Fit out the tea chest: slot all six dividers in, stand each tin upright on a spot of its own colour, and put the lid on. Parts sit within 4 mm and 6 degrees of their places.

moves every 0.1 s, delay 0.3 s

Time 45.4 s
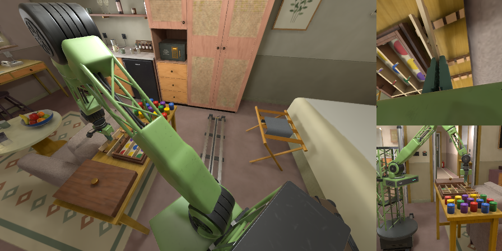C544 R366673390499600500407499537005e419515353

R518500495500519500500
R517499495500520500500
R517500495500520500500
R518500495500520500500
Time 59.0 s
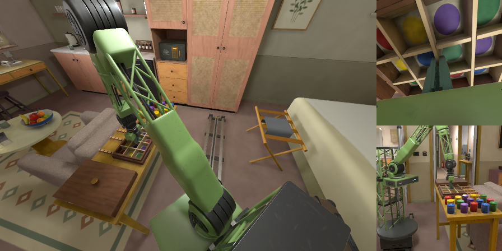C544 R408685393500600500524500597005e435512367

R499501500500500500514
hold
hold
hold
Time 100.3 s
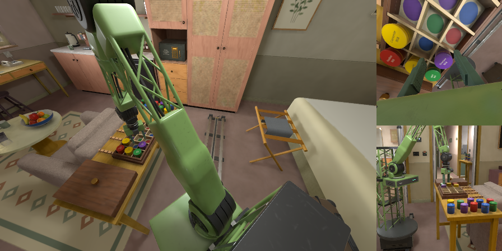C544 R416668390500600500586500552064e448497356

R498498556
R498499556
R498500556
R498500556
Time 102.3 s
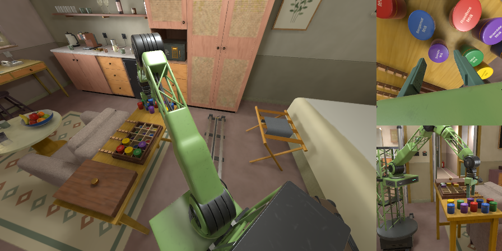C544 R413671490500600500586500552064e455537409

R499513500
R499525500
R499523500
R500510500500500500460
R500502500500500500460
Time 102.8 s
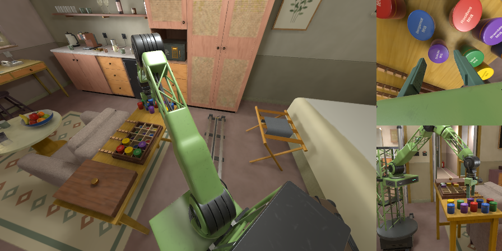C544 R413673490500600500586500552064e455538410

R500501500500500500460
hold
hold
hold
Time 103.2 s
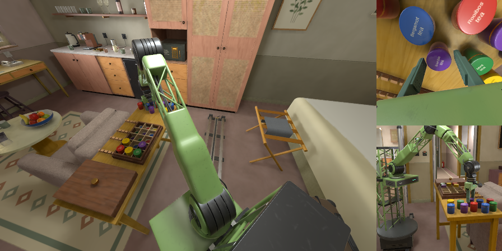C544 R413680490500600500586500552064e454542412

R500500500500500500460
R500500500500500500460
R500500500500500500490
R500500500500500500490
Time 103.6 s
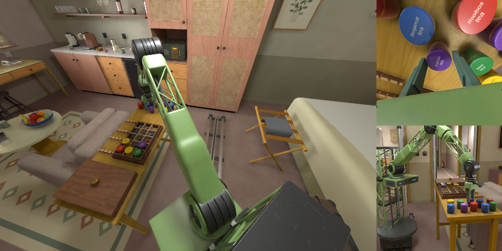C544 R413679490500600500586500552052e454542412

R500500500500500500490
hold
R500498500
R500488500
R499479496
R495477478
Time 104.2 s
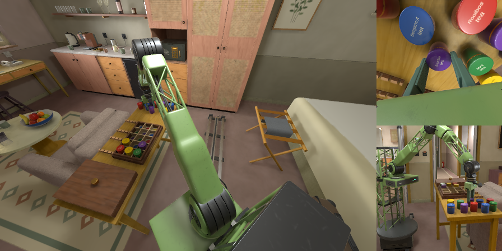C544 R413679490500600500586500552049e454542412

R491481459
R489484448
R489486446
R488488446
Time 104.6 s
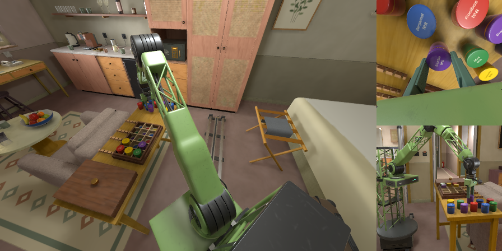C544 R412673486500600500586500552049e454536407

R489488446
R489490446
R488491446
R488491446
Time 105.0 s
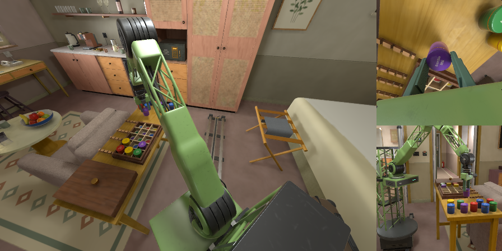C544 R408667467500600501586500552049e451522393

R488492446
R489493445
R488494445
R488494446
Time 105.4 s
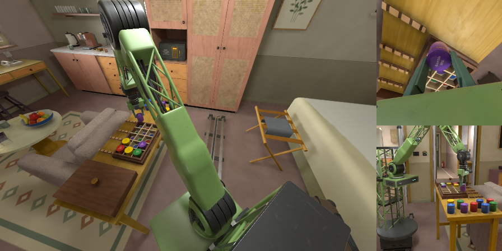C544 R402663440500600501586499552049e448512379

R489496449
R492502461
R495507475
R497507489
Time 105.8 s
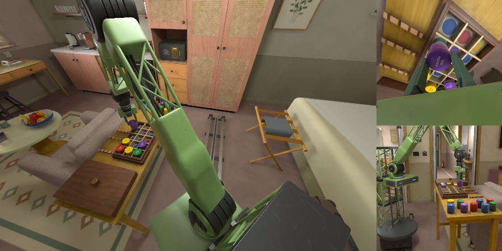C544 R397660417500600501586499552049e445504365

R499504496
hold
hold
hold
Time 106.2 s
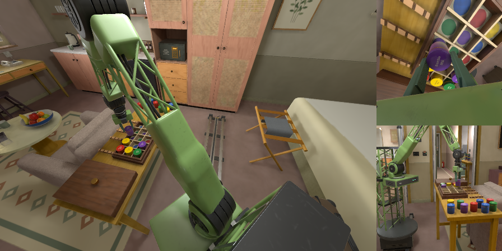C544 R394662404500600500586500552049e441503359

R500509499
R501520498
R500530499
R500532500
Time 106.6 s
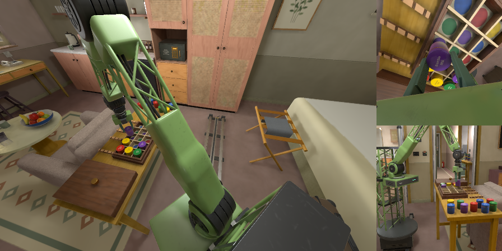C544 R394662404500600500586500552049e441503360

R500524501
R500514500
R500505499
R500503500500500500515
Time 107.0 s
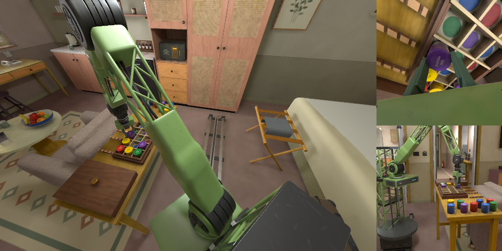C544 R395675404500600500586500552049e436509364

hold
hold
hold
hold
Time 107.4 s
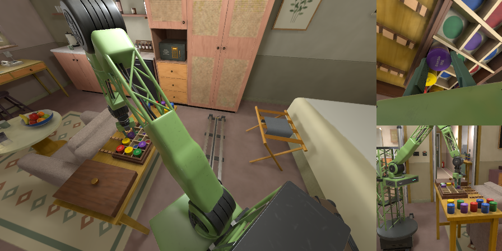C544 R395677404500600500586500552053e434512366

hold
R500489500
R501479503
R509477517
R516484535
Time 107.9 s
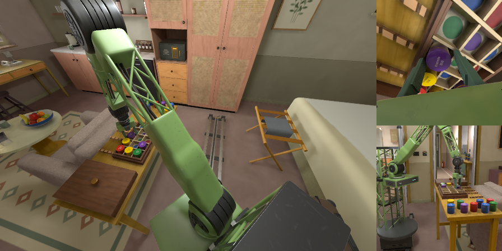C544 R395677404500600500586500552064e434512366

R521490546
R522493549
R522496550
R523497550
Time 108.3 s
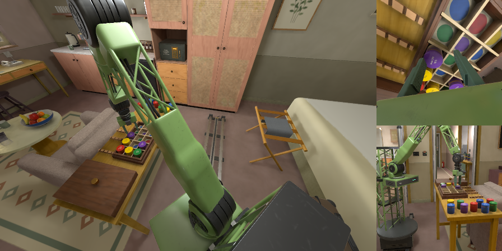C544 R398669412500600500586500552064e441508367

R523497550
R523498551
R523499551
R523500550
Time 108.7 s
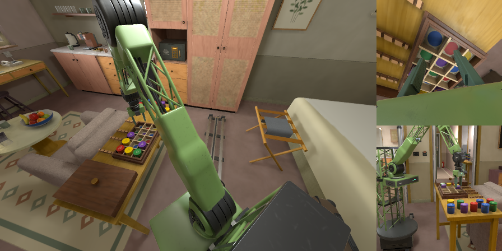C544 R408667433500600500586500552064e449510378

R523501550
R523502550
R523503550
R523503550
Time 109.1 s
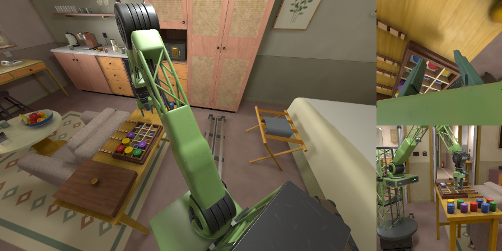C544 R417666452500600500586500552064e457516390

R523504550
R522505548
R517508536
R510512522
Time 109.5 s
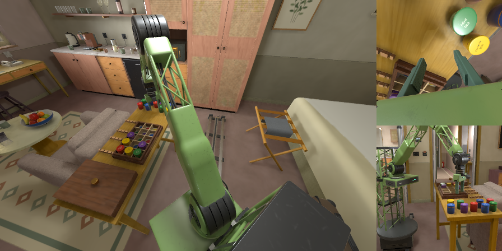C544 R428667477500600500586500552064e464524402

R503509510
R501504503
hold
hold
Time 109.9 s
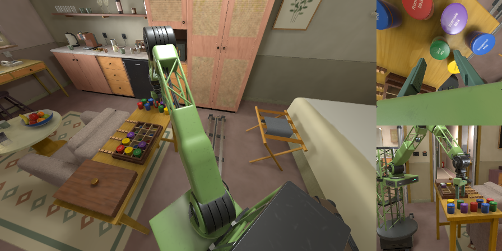C544 R435670492500600500586500552064e469532411

hold
R499514500
R499525500
R499523500
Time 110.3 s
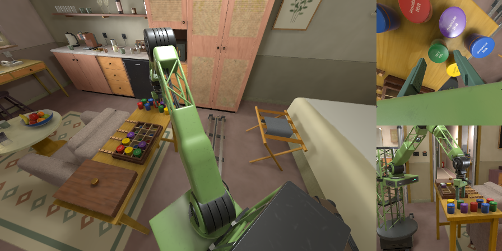C544 R436671493500600500586500552064e469533412

R500510500500500500460
R500503500500500500460
R500501500500500500460
R500498499500500501460
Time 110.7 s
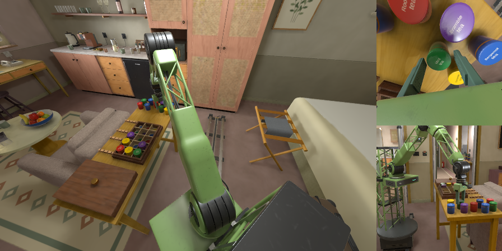C544 R435679493500600500586500552064e467537414

R500499500500500500490
R501500500500500500490
R500500500500500500490
hold
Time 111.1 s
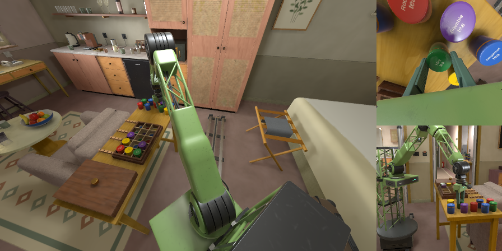C544 R435679493500600500586500552050e467537415

hold
hold
hold
R500489500
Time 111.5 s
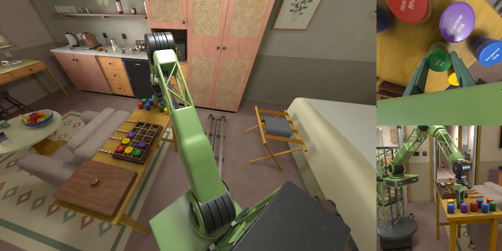C544 R435679493500600500586500552049e467537415

R499479496
R494477479
R489483462
R486486452
R486487449
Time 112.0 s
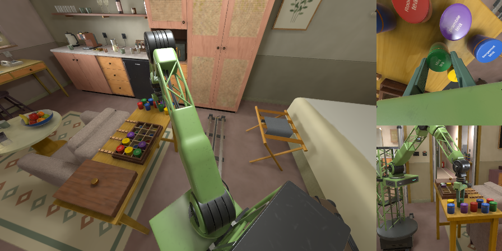C544 R435677493500600500586500552049e468535413

R486489448
R486489448
R486490449
R486490449
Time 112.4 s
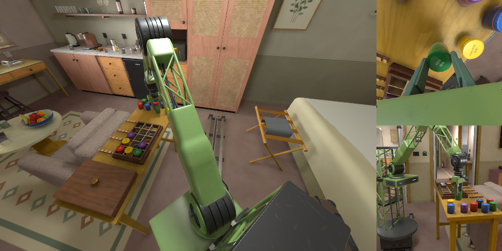C544 R430669474500600501586500552049e465522401

R485491448
R485492448
R486493449
R486494448
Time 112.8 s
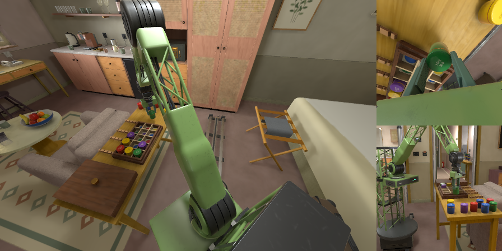C544 R424664451500600501586500552049e461512387

R485494448
R485495448
R486495449
R487497451
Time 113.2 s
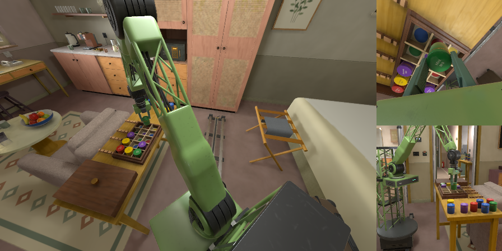C544 R418662432500600501586500551049e456504374

R490502463
R494507477
R497507490
R499504497
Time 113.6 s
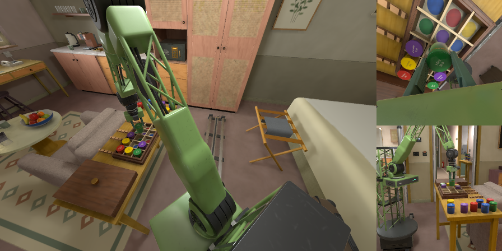C544 R411659407500600500586500551049e452498361

hold
hold
hold
R500513500
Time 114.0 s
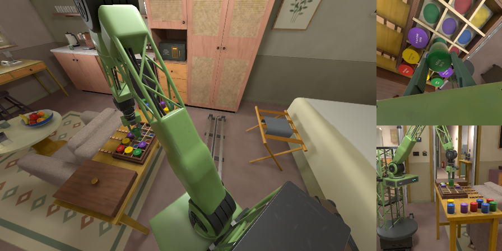C544 R409662401500600500586500552049e449498359

R500527500
R500533500
R501528500
R500520500
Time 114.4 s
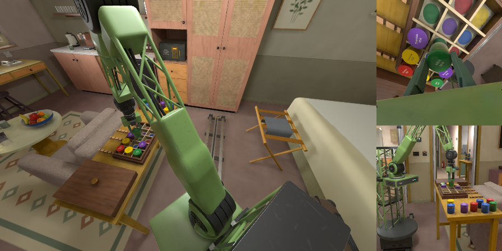C544 R409662401500600500586500552049e448499360

R500513500
R500505500
R500502500500500500514
hold
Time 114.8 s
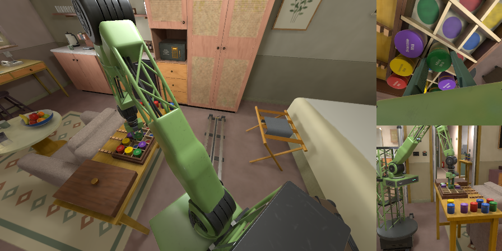C544 R410675400500600500586500552049e442507367

hold
hold
hold
hold
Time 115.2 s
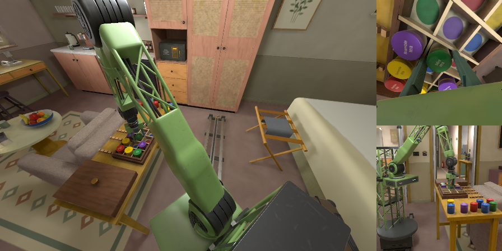C544 R410678401500600500586500551059e441508368

R500490500
R500481502
R499477515
R497482532
R496488544
